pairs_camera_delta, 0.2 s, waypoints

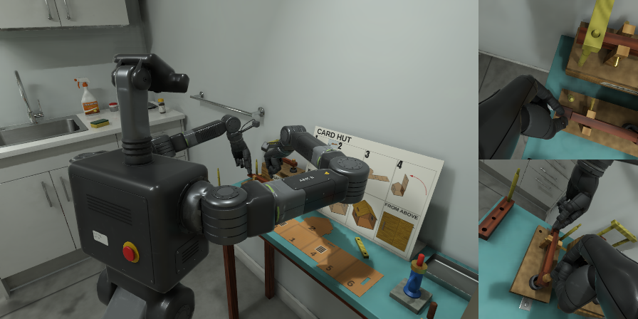R 131 64 1138, 4 91 40, -47 -34 82, 0, tips 22 44 81, 17 48 124, 6 44 74, -10 40 66, -22 39 60. L 44 49 1251, 23 95 -21, -21 -17 -96, 0, tips 15 -38 124, 16 -56 125, 6 -44 75, -10 -40 66, -21 -39 59. Base. Camera 623, -5 -91 -41

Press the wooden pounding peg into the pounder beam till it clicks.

R: position x=+0 y=+9 z=+4 thumb thumb_x=-1 thumb_y=+0 thumb_z=-1 index index_x=+0 index_y=-1 index_z=+0 middle middle_x=+0 middle_y=+0 middle_z=+0 ring ring_x=+0 ring_y=+0 ring_z=+0 little little_x=+0 little_y=+0 little_z=+1 | L: position x=+0 y=+0 z=+0 index index_x=+0 index_y=+0 index_z=+0 middle middle_x=-1 middle_y=+0 middle_z=+0 ring ring_x=+0 ring_y=+1 ring_z=+0 little little_x=+0 little_y=+0 little_z=+0 | base forward=+0 left=+0 turn_left=+0.0
